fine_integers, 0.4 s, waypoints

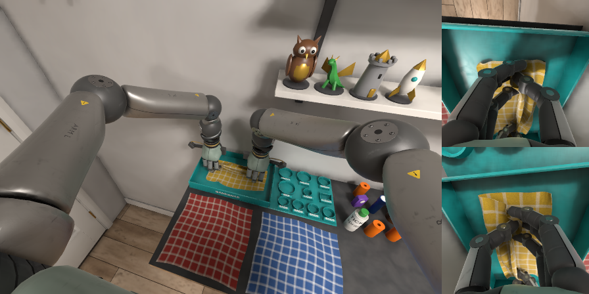R 635 42 29, 8 1 -100, -100 0 -8, 0, tips 0 -3 142, 23 -1 143, 0 13 148, -23 -2 143. L 630 218 30, 8 0 -100, 100 0 8, 0, tips 0 4 144, 23 7 143, 0 -12 148, -23 7 143. Base. Camera 135 27 651, 69 22 -69, 31 -95 0
63454,4172,2926,-21771,21728,-778,0,0,-348,14205,2303,-122,14320,0,1322,14760,-2303,-162,14334,63032,21798,2964,21828,21716,858,0,0,373,14357,2303,730,14327,0,-1192,14840,-2303,678,14321,0,0,0

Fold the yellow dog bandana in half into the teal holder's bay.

63500,4253,2651,-22071,21993,-377,0,0,542,13729,2303,-136,14321,0,102,14285,-2303,-166,14283,63110,21734,2767,22110,21997,473,0,0,-905,13649,2303,760,14309,0,285,14317,-2303,720,14268,1,2,-2
